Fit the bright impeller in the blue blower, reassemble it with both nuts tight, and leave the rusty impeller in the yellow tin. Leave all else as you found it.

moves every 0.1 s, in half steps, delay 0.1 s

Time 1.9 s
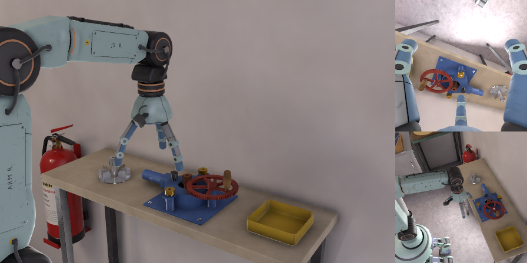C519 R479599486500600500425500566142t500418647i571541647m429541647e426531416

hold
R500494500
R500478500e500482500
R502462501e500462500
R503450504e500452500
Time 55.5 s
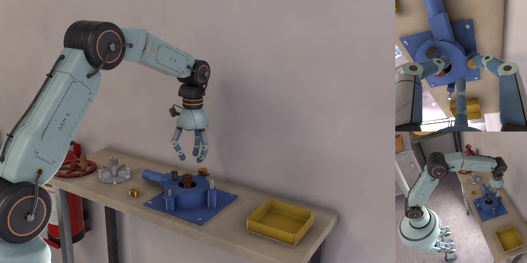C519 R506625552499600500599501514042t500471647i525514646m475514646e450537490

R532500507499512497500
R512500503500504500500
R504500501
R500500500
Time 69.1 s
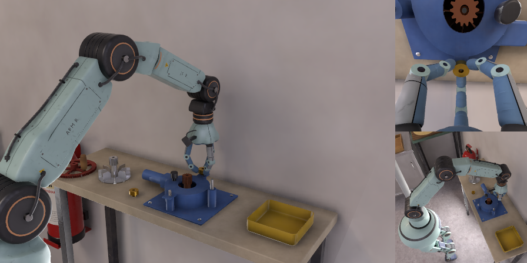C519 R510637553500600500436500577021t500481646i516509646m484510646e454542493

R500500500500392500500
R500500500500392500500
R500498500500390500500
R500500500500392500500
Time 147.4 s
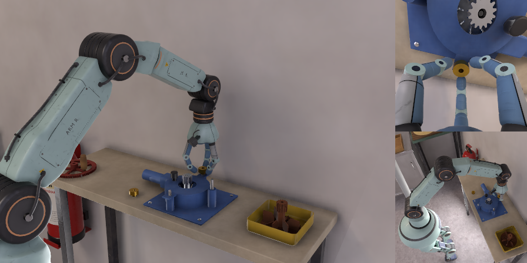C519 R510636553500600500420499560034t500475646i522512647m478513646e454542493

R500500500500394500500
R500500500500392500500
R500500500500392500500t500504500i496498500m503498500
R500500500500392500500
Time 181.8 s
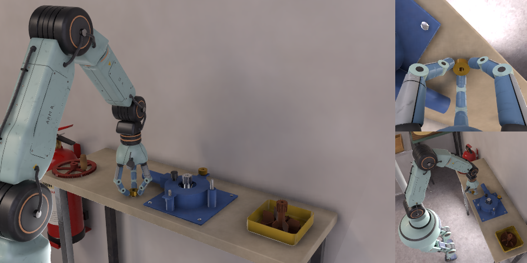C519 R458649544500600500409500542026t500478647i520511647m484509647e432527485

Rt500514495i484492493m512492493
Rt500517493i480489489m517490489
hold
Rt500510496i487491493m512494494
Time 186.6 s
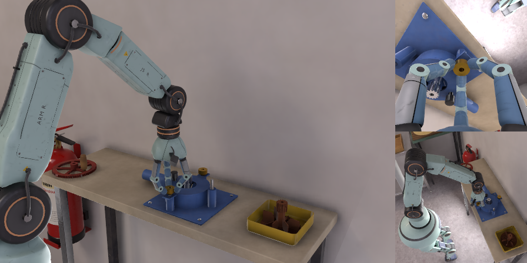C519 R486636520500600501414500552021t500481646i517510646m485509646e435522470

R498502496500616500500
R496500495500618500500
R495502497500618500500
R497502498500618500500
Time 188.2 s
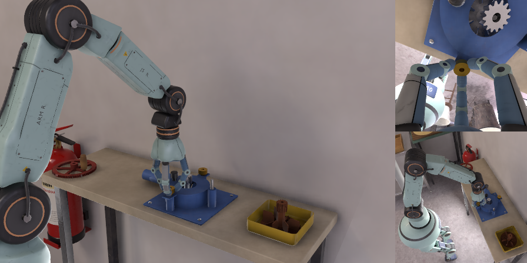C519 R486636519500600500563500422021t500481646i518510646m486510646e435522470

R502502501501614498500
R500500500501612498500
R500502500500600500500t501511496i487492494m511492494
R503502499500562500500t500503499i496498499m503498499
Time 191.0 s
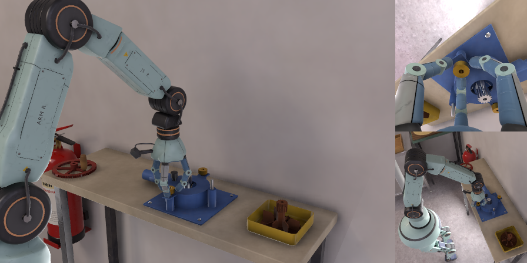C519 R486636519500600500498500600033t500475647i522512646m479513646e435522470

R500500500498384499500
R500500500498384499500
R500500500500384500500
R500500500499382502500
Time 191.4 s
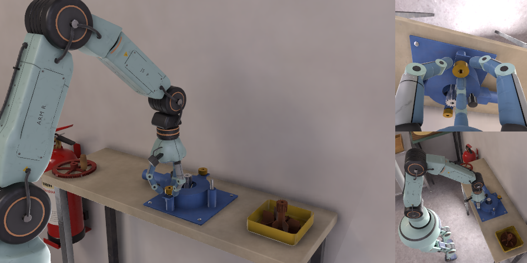C519 R486636519500600500422500563033t500475647i522512646m479513646e435522470

R500500500500386500500
R500500500500386500500t500505500i496498500m504497500
R500500500500384500500
R500500500500394500500t500505500i496498500m504497500
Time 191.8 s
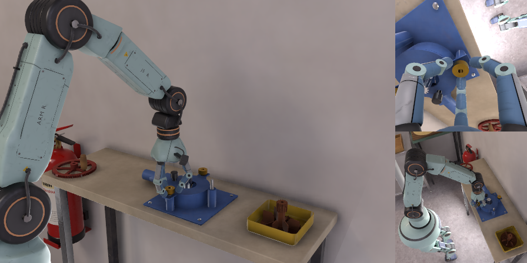C519 R486636519500600500402500481029t500478647i520511646m480511647e436522470

R500500500500436500500t500500499i496498500m504497500
R500500500500480500500i496498500m501500500
Rt500502499i499500499m502500499
R500500500t500509498i492496496m509496496
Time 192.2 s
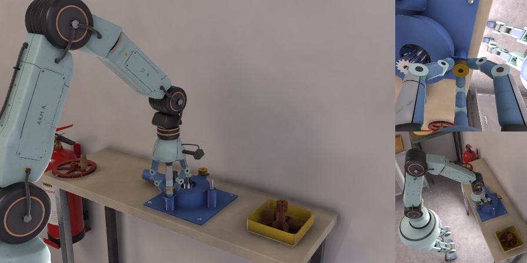C519 R486636519500600500416500445025t500478646i517510647m482509647e436522470

R500500500500512500500t500513496i487493493m514492493
R500500500500552500500t500512495i487492493m514492492
R498500499500594500500m514492493
R498500499500612500500m513492493
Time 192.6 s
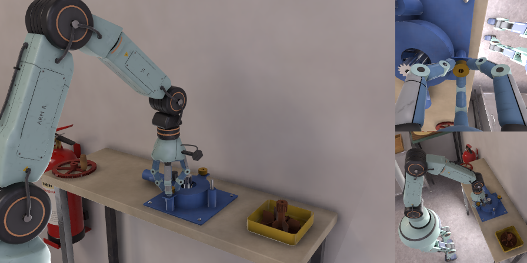C519 R486636520500600500405500469022t500481647i517509646m484509646e436522470

R498500499500616500500t500512494i485492492m515491492
R498500499500616500500t500514494i483491491m517490491
R498500499500618500500t500515493i481491490m518489490
R498498499500616500500m518489489
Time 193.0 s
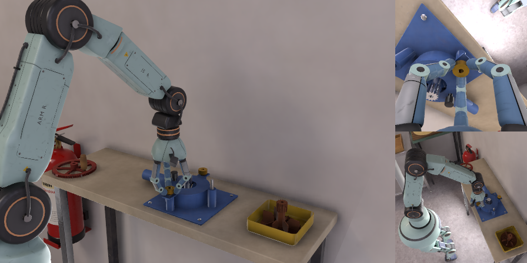C519 R486636520500600500415500553021t500481646i516509646m484509646e435522470

R498498499500616500500i482490490
R498500499500616500500i483490490m519489489
R498500499500616500500
R498498499500616500500
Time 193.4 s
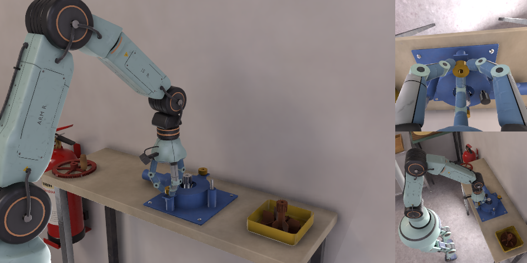C519 R486636520500600500485500599021t500481646i516510646m483509646e436522470

R498498499500614500500
R498500499500616500500
R498500499500616500500
R498498499501616498500
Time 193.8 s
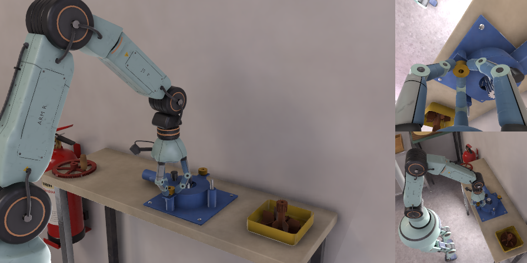C519 R486636520500600500566500575021t500482646i516510646m484510646e436522470

R498498499501616498500
R498500499502616501500
R500500500502616501500
R500498500500616500500
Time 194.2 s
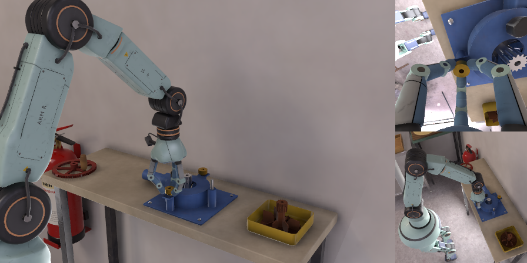C519 R486636519500600500600500498021t500482646i516510646m484510646e436522470

R498498499500616500500
R498500499500616500500
R498500499500616500500t500515493i482491491
R500498500500616500500
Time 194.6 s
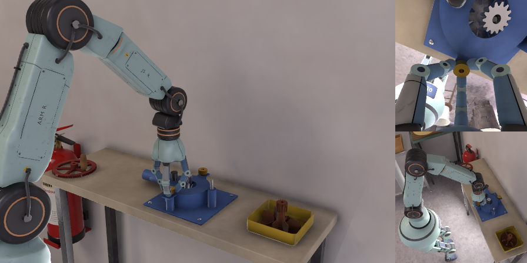C519 R486636520500600500563500422021t500482646i517510646m485510646e436522470

R500498500498614499500
R498500499498612499500i481491490
R498500499501598498500t500511495i486494493m513492493
R498498499501562498500t500503499i496498499m504498499
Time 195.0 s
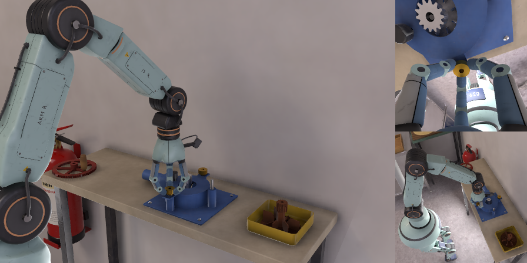C519 R486636520500600500485500401021t500482646i517510646m485510646e436522470

R499498497500528500500t500499500i501501500m499501500
Rt500497500i503502500m497502500
R500500500t500496499i503503499m496502499
Ri503502500
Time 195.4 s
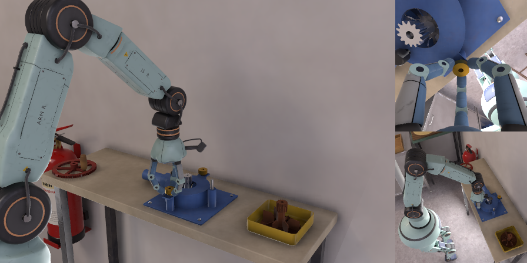C519 R486636519500600500465500406027t500478647i519511646m483511646e436522470

Ri502501500m497501500
R500500500500488500500t500499500
R500500500500448500500
R500500500500406500500
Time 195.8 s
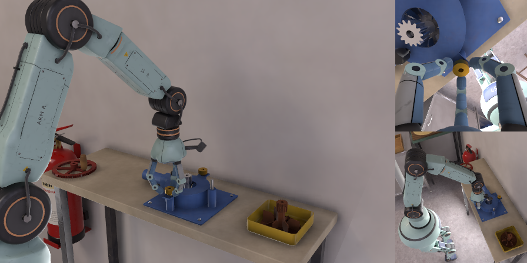C519 R486636519500600500473500404032t500476646i521512646m479512646e436522470

R500500500500388500500
R500500500500384500500
R500500500500384500500
R500500500500384500500
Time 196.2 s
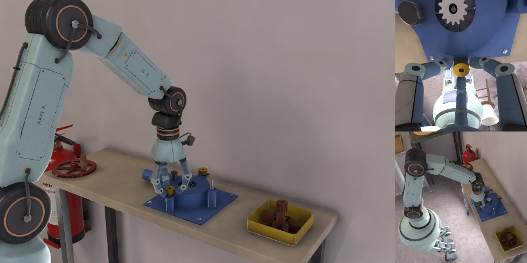C519 R486636519500600500553500415032t500476646i521512646m479512646e435522470

R500500500499384502500
R500500500499386502500
R500500500500386500500
R500500500500384500500
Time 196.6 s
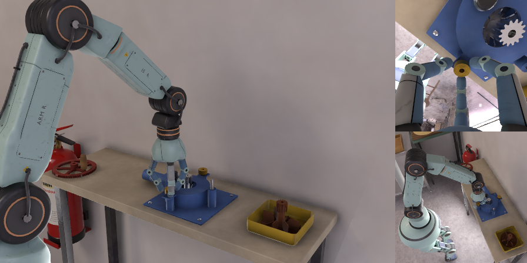C519 R486636519500600500599500485032t500476646i521512646m479512646e436522470

R500500500500382500500m499500500
R502500501500384500500
R500500500500384500500
R500500500499384502500
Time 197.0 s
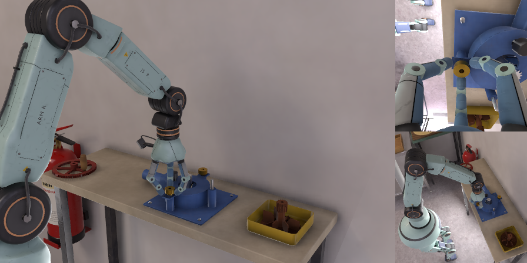C519 R486636520500600500575500567033t500476646i521512646m479512646e435522470

R500500500499386502500
R500500500500384500500
R500500500500384500500
R500500500500384500500
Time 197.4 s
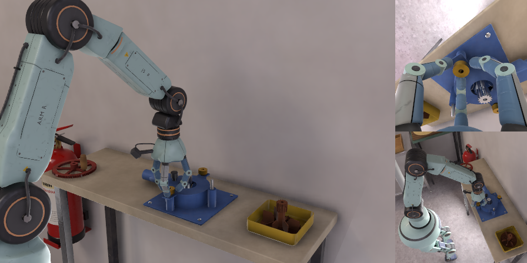C519 R486636519500600500497500600033t500476646i521512646m478512646e436522470

R500500500500386500500
R500500500500386500500
R500500500500384500500
R500500500500384500500
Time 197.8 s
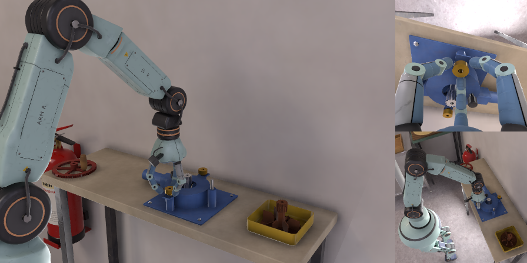C519 R486636519500600500422500563033t500476646i521512646m478512646e436522470

R500500500500384500500
R500500500500384500500t500504500i496498500m503498500
R500500500500386500500
R500500500500396500500m503498500
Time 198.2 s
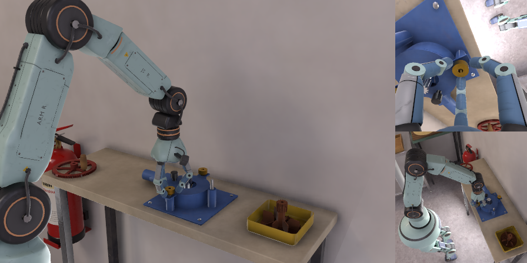C519 R486636519500600500402500481029t500478646i520511646m480512646e436522470

R500500500500436500500t500499500i496498500m504498500
R500500500500478500500i496498500
Rt500499500i501500500m504498500
Rt500504499i495497498m504498498
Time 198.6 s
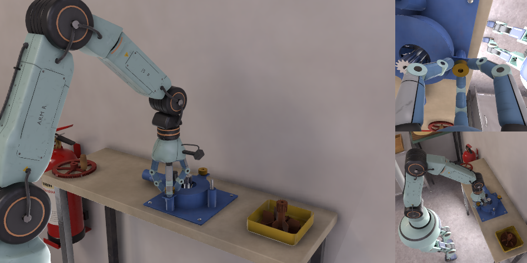C519 R486636519500600500416500445026t500477646i517510647m482510647e436522470

R500500500500512500500t500510497i488493494m511494494
R500502500500552500500t500511496i486492493m513493493
R500500500500594500500
R500500500500612500500t500509496
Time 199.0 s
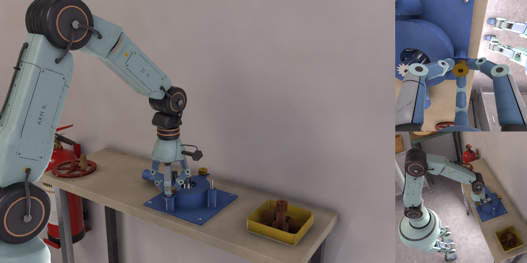C519 R486636520500600500405500469022t500480646i516510646m484510646e436522470

R500500500500616500500t500510496i485491492m513492493
R500500500500618500500t500512495i484490491m515491492
R500500500500616500500t500513494i482489489m517490490
R500500500500616500500
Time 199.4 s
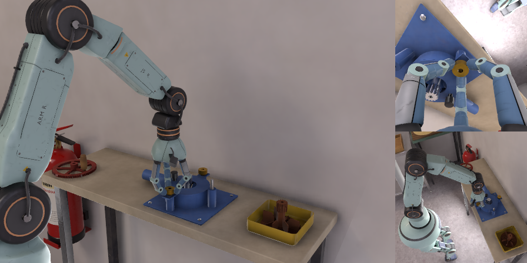C519 R486636520500600500415500552022t500480646i516510646m484509646e436522470

R500500500500616500500
R501500498500616500500
R501500498500616500500
R498500499500616500500
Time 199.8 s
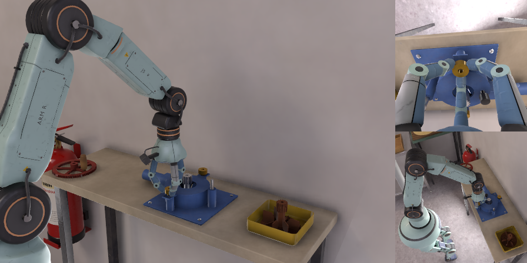C519 R486636520500600500485500599022t500480646i516510646m484509646e436522470

R498500499500618500500
R498500499500616500500
R498500499500616500500
R498500499500616500500
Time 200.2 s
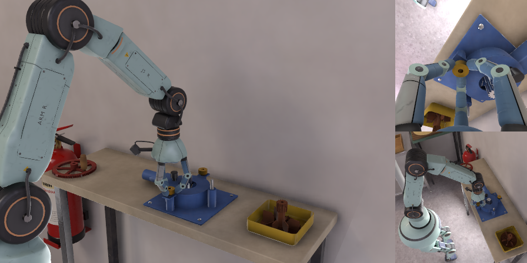C519 R486637520500600500566500575022t500480646i516510646m484509646e436522470

R498500499500616500500
R498500499500614500500
R498500499500616500500
R498500499500618500500
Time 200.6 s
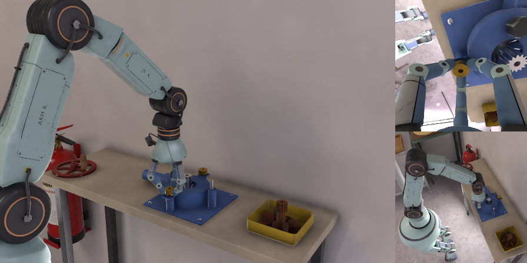C519 R486637520500600500600500498022t500480646i516510646m484510646e436522471

R497500501500616500500
R497500501501614498500
R497500501501616498500
R497500501500616500500
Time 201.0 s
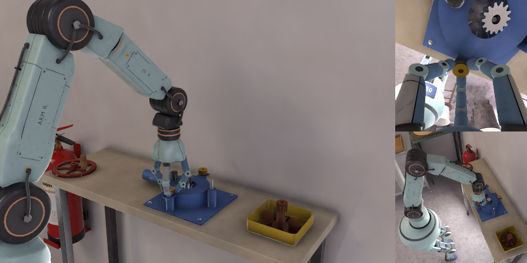C519 R486637519500600500564500423022t500480646i516510646m484510646e436522470

R497500501500616500500i482490490
R499500502500612500500
R499500502500598500500t500509496i487493493m512493494
R499500502500562500500t500503499i496498498m504498498
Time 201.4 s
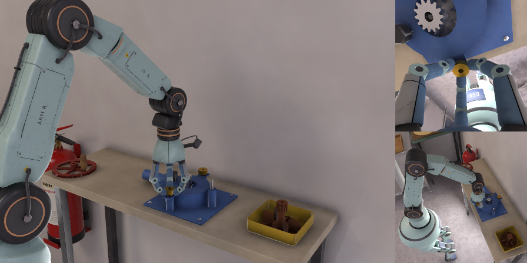C519 R486637519500600500485500401022t500480646i516510646m484510646e436522471

R499500502500528500500t500499500i501500500m499501500
Rt500497500i503501500m497501500
R500500500t500497500
Rm498500500
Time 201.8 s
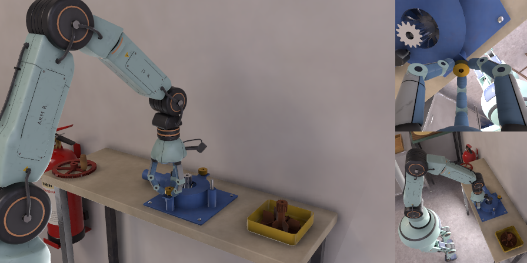C519 R486637520500600500465500406027t500478646i519511646m482511646e436522471

Rt500500499
R500500500500490500500t500499500i501501500m498501500
R500500500500448500500i502501500m498501500
R500500500500406500500
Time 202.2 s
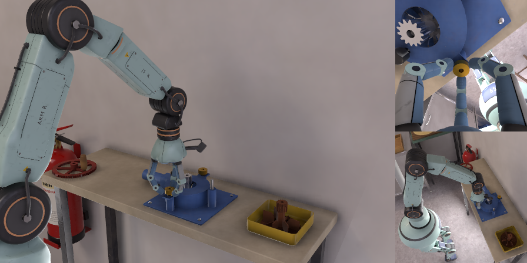C519 R486637520500600500481500402031t500476646i520512646m480512646e436522471

R500500500500386500500t500499501m498501501
R500500500500384500500
R500500500500384500500
R500500500500384500500
